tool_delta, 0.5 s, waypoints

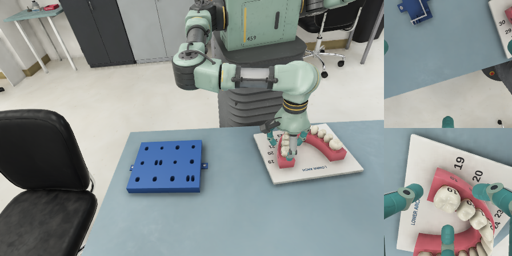R 225 543 494, 2 100 0, 14 0 99, 66, tips 0 -41 147, 35 20 147, -35 20 147. L 596 338 469, 0 100 0, -100 0 -9, 142, tips 0 82 147, 71 -41 147, -71 -41 147. Base. Camera 628, -9 65 75, 99 13 0

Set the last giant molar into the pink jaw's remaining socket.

R497511427500500500534t500484500i514509500m485509500 L501500501500500500500 B500500500
